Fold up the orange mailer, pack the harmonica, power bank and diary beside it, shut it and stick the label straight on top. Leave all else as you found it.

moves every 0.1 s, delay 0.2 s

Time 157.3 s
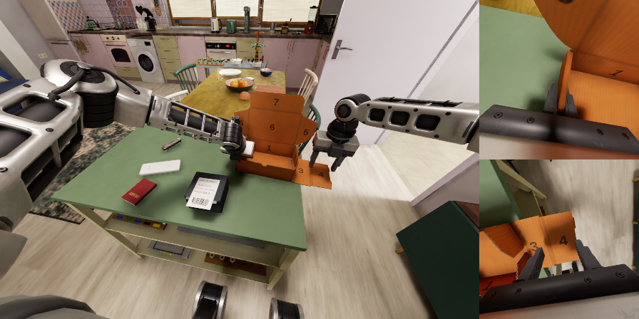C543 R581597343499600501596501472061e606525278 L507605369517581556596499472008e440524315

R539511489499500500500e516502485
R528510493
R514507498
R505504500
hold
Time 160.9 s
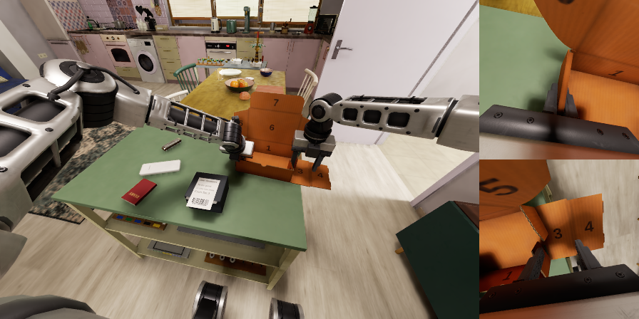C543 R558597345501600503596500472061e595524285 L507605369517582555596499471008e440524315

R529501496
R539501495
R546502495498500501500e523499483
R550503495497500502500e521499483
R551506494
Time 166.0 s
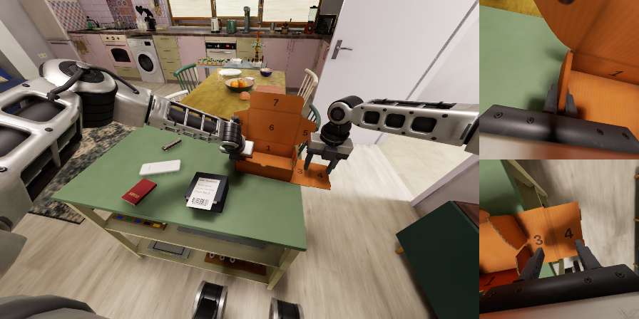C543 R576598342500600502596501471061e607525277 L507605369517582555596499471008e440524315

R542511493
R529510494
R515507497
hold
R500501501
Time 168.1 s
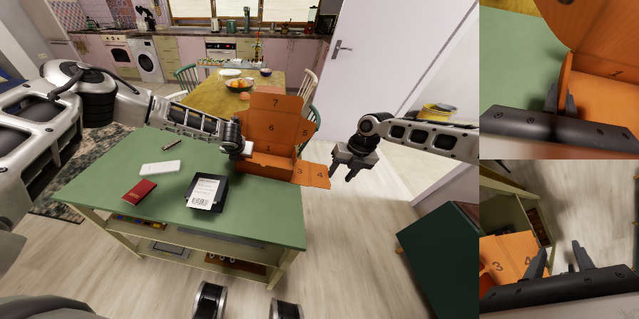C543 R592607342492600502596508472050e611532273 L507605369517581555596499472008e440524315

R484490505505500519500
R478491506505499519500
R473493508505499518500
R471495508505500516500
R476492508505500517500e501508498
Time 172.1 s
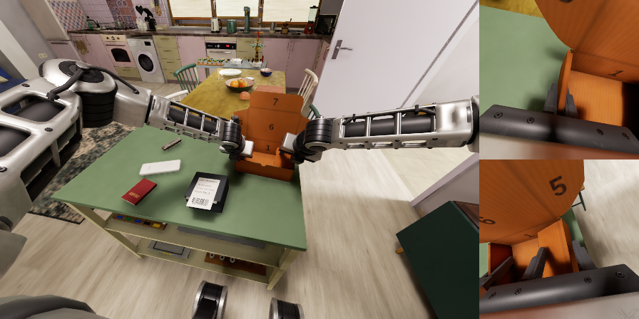C543 R549593356500580559594521472051e599517282 L506605369517581556596500472008e440524315

R500509503499501489500
R501512502499501487500
R503513501500500487500
R507513500500500490500e491509506
R509512499499500493500e500512502
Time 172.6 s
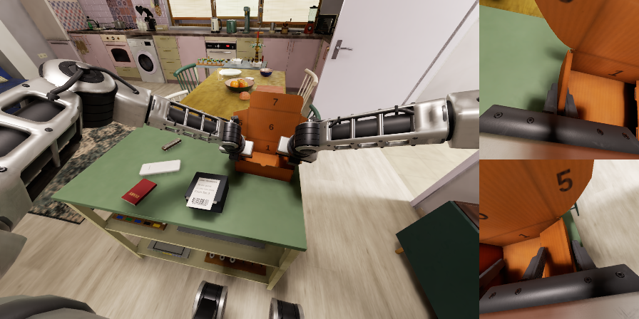C543 R549596356513579559596505472051e591517286 L507605369517581556596500472008e440524315

R510511499499500496500e505510499
R510510498500500499500e506506498
R510509498e508506497
R508507499e507504497
R506505500500500501500
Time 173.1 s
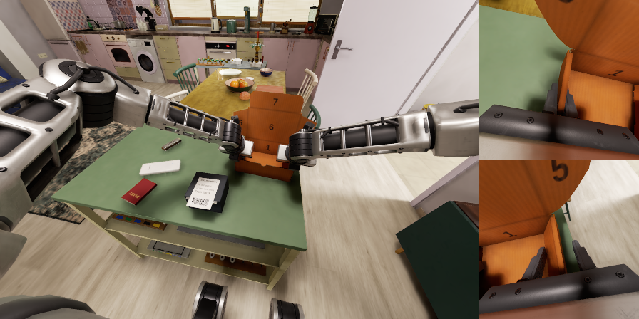C543 R553600355520577560596497472051e592521286 L507605369517581556596500472008e440524315

R505505500
hold
hold
R503505500498501499460
R502505501498501499460
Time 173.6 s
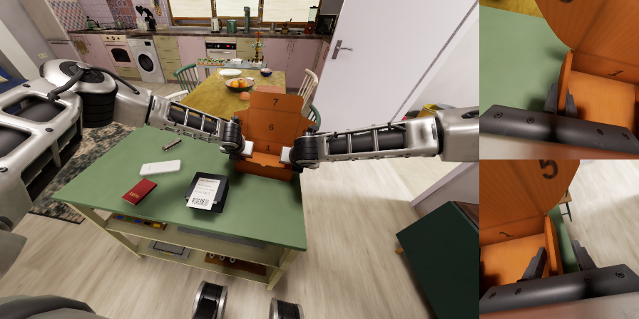C543 R555601355518577561596499472051e594522285 L507605369517581556596500472008e440524315

R504506502499502498462
R507507503
R504507503
R501508503
hold
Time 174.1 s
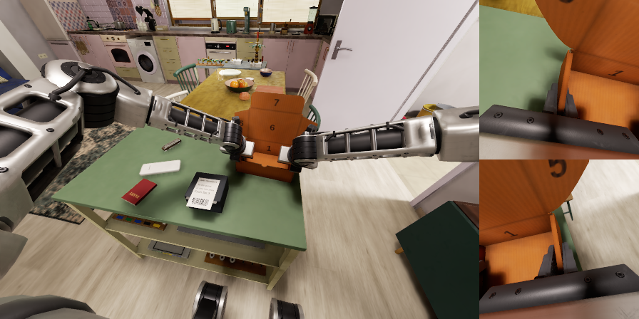C543 R554601355517577561596500472008e594522286 L507605369517581556596500472008e441524315

R501509503
R501512503
R501516502
R502520502
R503524502
R504528502
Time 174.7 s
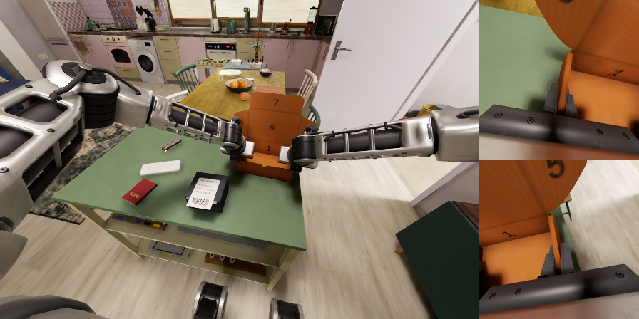C543 R554601356518577561596499472007e594523286 L507605369517581556596500472008e441524316

R504531501
R504532501
hold
R500504503499500500500 L500505503499500500500
hold
hold
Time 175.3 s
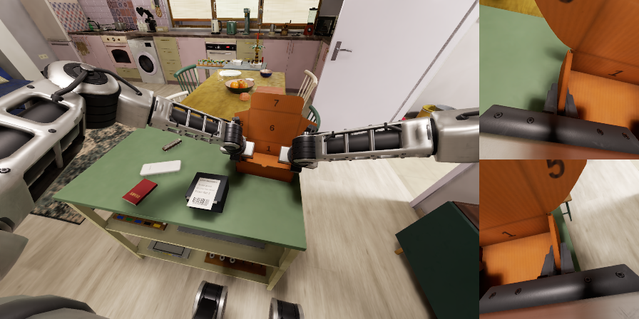C543 R554601356518577561596499472007e594523286 L507605370517581556596500472008e441524316

hold
hold
R501505500
R501506500
R501507499
R501509499499500499500
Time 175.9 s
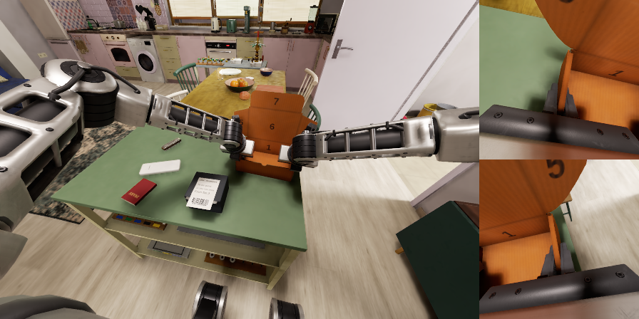C543 R554601356518577561596499472007e594523285 L507605369516582555596500472008e441524315

R501511499
R502515499
R503518499
R503522498
R504526498
R505529498e496513503
R506532498
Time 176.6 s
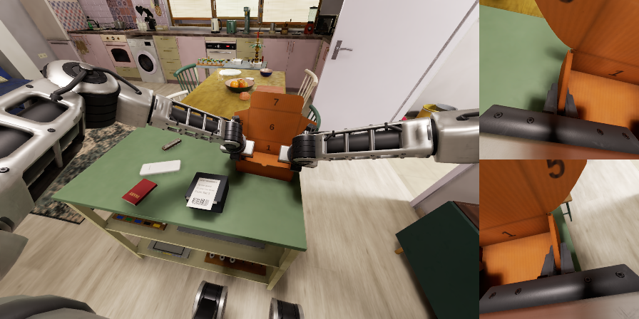C543 R554601356518577561596499472007e594523286 L507605370516582555596500472008e441524315

R506534498
hold
R501503502499500500509 L501503502499500500500
hold
hold
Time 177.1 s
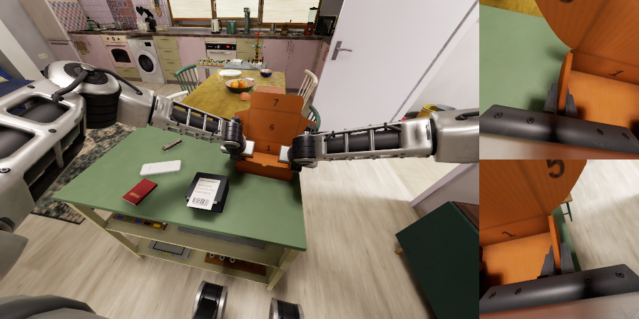C543 R554601356518577561596499472008e594523285 L507605370516582555596500472008e441524315

R500503500
hold
R500503500500500500510
R502503499500500500507
R503500499
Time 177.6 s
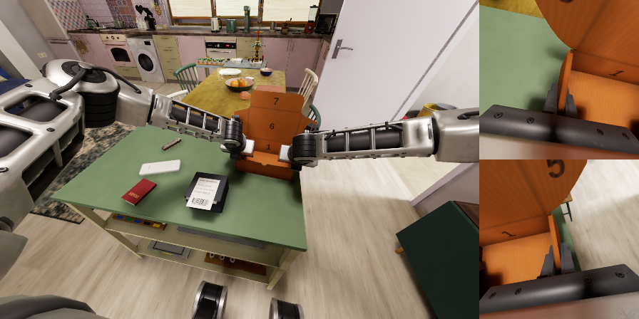C543 R554601356518578560596499473018e594523285 L507605370516582555596500473008e441524315

R504500499500501500500
R504501499
R504502500
R504505500500500499500
R504508500 L499503500500500500500
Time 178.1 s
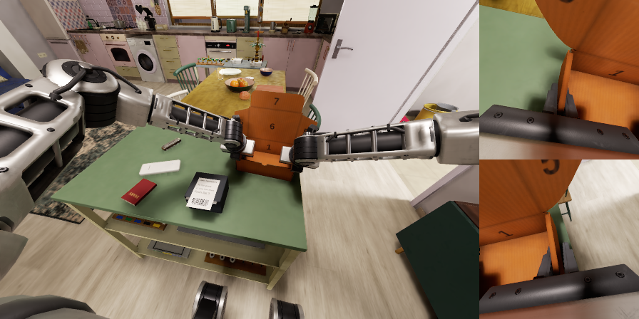C543 R555602356518577561596499472016e595524284 L507605370516582555596500472008e441524314

R504511499499501499500
R505513499e497504502
R505515498
R506518498
R507521498
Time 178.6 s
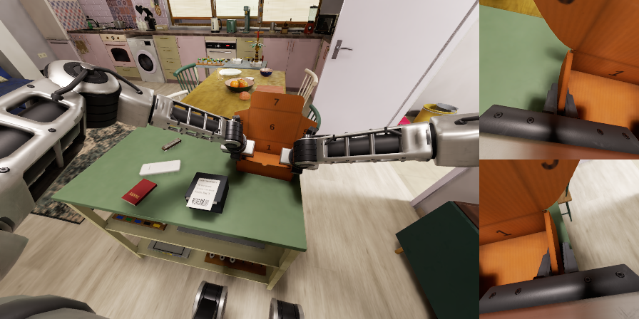C543 R555604356518577561596499472016e595525285 L507605370516582555596500473008e442524315

R507523498
R508524498
hold
R508523499
hold
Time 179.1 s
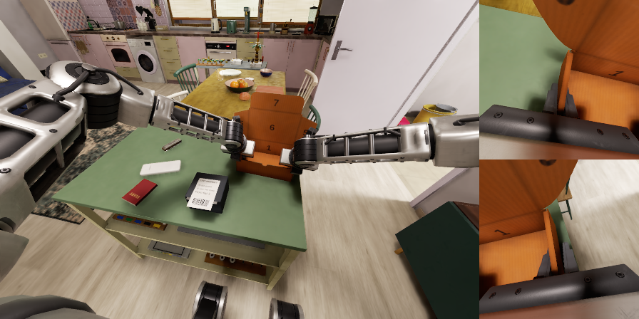C543 R555605356517579559596500473016e595525285 L508605370516582555596500473008e442524315

hold
hold
L501502501500500500500
hold
hold
hold
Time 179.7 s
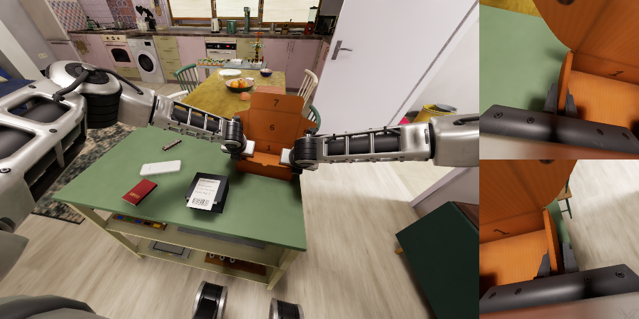C543 R555605356517579559596500473016e595525285 L508605370516582555596500473008e442524315

R507520500502501498491 L500503501500500500540
R505517500 L500502500500500500540
R503512500502501498500 L500499500500500500540
R500508502502500499500 L501494499499501500540
R498504502 L499480497498500500540
R497502502 L496469493496500501531
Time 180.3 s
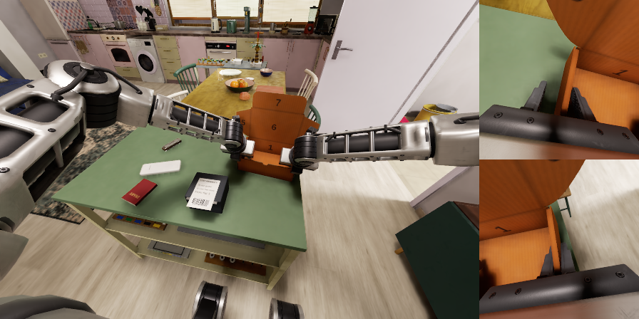C543 R555605355517581556596500472008e594525285 L507605369516583554596500473050e441523315

L489465482491501503500
R498502501 L481464472486501505500e482470491
R499502499502499500500 L475465468485500505500
R499503496 L469469469487500505500
R499503488501499500500 L460475473491500506500
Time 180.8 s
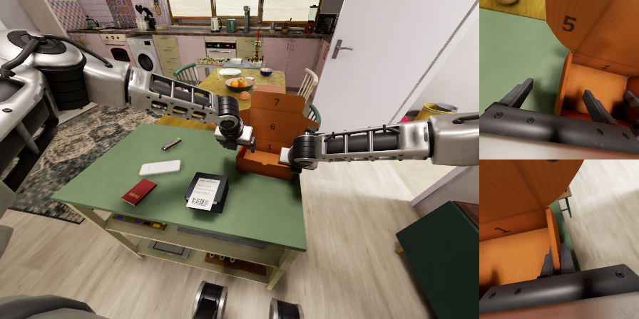C543 R554604355517580558596500472008e594525285 L503589362513589544596500472097e434513312

R499503481501498500500 L453480476495501507500
R499503476501497500500e510496494 L450485477496502506500e460490477
R499503475501497500500 L450489476495503503500e457495473
R499503474501497500500 L450492475495503501500
R499503475500497500500 L450495475496503500500
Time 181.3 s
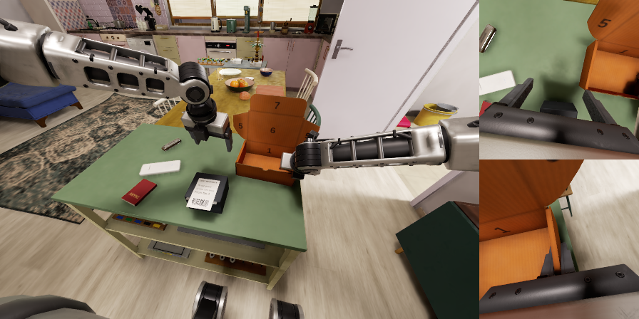C543 R554604349515580559597500475008e597524283 L481576347504595530595505470097e416505302

R499503479 L450497474496503500500
R499503486501498500500 L450500474496502500500
R499502492 L450504473496502501500
L450508473497502501500
L451513474497502500500
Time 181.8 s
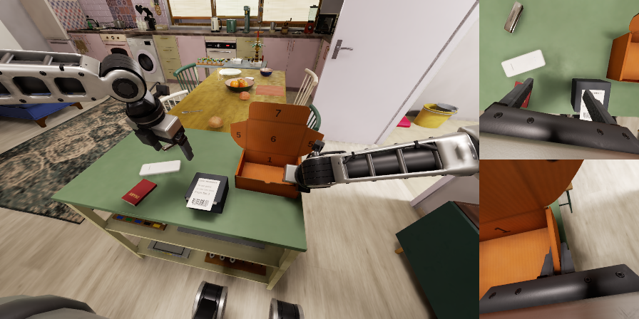C543 R553604337512579559598500480008e602523279 L453573332506597522593503464097e388514278

L453518474497502500500
L456526477497502501500
L461531480497502501500
L470527486
L479519492499501500500
